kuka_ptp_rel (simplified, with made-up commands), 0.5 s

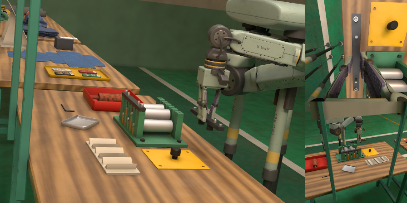R joints -116 106 65 132 61 97 -108, 447 218 112, 0 0 -100, 100 -6 0, 20. Torso joints 618. Base. Camera 1220 1562 474, -39 -90 -22, -92 37 13

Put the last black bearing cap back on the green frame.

PTP_REL {A1 5.77, A2 3.82, A3 -8.79, A4 -4.12, A5 -8.30, A6 5.09, A7 -6.58}
GRIP(0.0)
